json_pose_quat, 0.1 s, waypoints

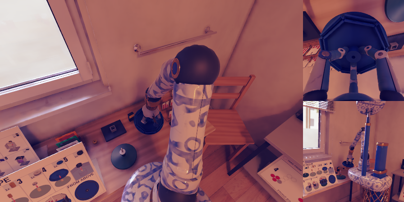R 450 -119 887, 22 -2 -97, 66 74 14, 28, tips 0 -22 146, 20 12 146, -19 11 146. Base. Head -29 46. Camera 10 111 1549, 61 -34 -72, -49 -87 0
{"arm": {"position": [0.450, -0.119, 0.887], "rotation": [0.109, 0.359, 0.926, 0.032], "gripper": 0.028, "thumb": [0.000, -0.022, 0.146], "index": [0.020, 0.012, 0.146], "middle": [-0.019, 0.011, 0.146]}, "base": [0.000, 0.000, 0.000], "head": [-0.509, 0.803]}

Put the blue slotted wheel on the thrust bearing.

{"arm": {"position": [0.449, -0.108, 0.905], "rotation": [0.105, 0.297, 0.948, 0.042], "gripper": 0.014, "thumb": [0.000, -0.004, 0.138], "index": [0.001, -0.001, 0.135], "middle": [-0.001, -0.001, 0.136]}}
